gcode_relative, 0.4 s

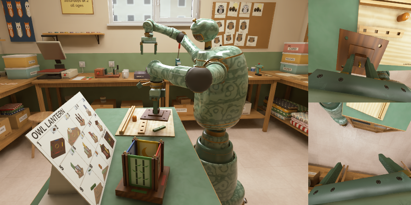R 505 -341 396, 1 2 -100, 82 57 2, 110. L 379 297 146, 1 -1 -100, -8 -100 1, 31. Base. Camera 289 1186 481, 11 -94 -31, -99 -11 0

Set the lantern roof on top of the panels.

T2 G91 G1 X1.5 Y108.9 Z25.8 A0.0 B0.1 C-0.6 S0.0
